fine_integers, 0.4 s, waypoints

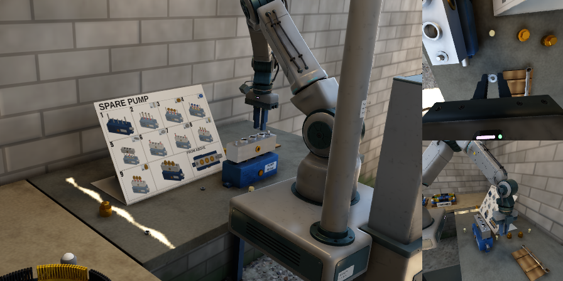R 515 -214 131, 0 -1 -100, 99 13 0, 19. Base. Camera -537 845 587, 74 -59 -33, -61 -79 4
51496,-21365,13051,20693,23488,-124,1897,0,0,0

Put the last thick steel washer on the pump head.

44820,-8235,17444,20743,23524,-155,1304,-16,1,-3
